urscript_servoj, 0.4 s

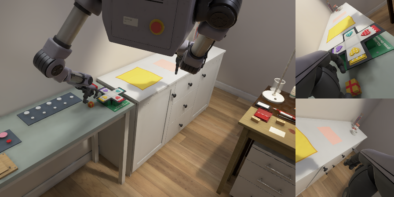R joints 28 -15 59 161 51 -170, 623 -13 195, 0 0 -100, 100 0 0, 96, tips 15 -12 123, 26 105 124, 5 106 125, -16 106 122, -40 102 103. L joints -35 23 91 29 -19 -9, 224 406 44, 0 0 -100, -100 7 0, 28, tips 16 -17 108, 24 -76 110, 5 -44 75, -11 -40 66, -27 -38 60. Torso joints 777. Base. Camera -777 -267 872, 80 25 -55, 36 -93 10
servoj([0.4867, -0.2533, 1.0287, 2.8176, 0.8907, -2.9743]) # right
rq_move(0) # right
set_thumb([0.015, -0.012, 0.123]) # right
set_index([0.026, 0.105, 0.124]) # right
set_middle([0.005, 0.106, 0.125]) # right
set_ring([-0.016, 0.106, 0.122]) # right
set_little([-0.040, 0.102, 0.103]) # right
servoj([-0.6075, 0.3974, 1.5859, 0.5095, -0.3328, -0.1597]) # left
rq_move(180) # left
set_thumb([0.016, -0.017, 0.108]) # left
set_index([0.024, -0.076, 0.110]) # left
set_middle([0.005, -0.044, 0.075]) # left
set_ring([-0.011, -0.040, 0.066]) # left
set_little([-0.027, -0.038, 0.060]) # left
set_torso([0.777])
set_base([0.000, 0.000, 0.0000])

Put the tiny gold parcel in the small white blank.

servoj([-0.5589, 0.3723, 1.5036, 0.5684, -0.3092, -0.2445]) # left
set_ring([-0.011, -0.040, 0.067]) # left
set_base([0.000, 0.000, 0.0003])
